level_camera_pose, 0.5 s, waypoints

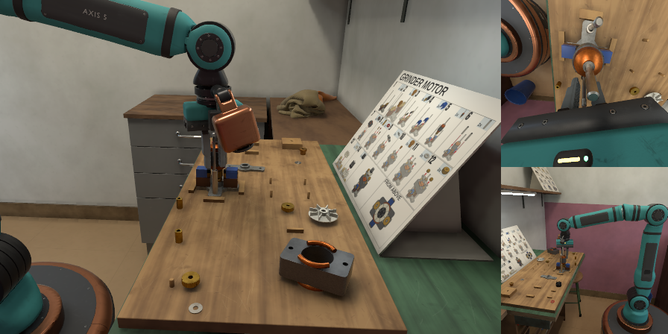R -68 257 663, 0 100 1, 95 -1 31, 19. Camera 357, 1 38 93, 100 -2 0
R483564416500600501595499531019

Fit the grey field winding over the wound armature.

R487539410500600500597500523019
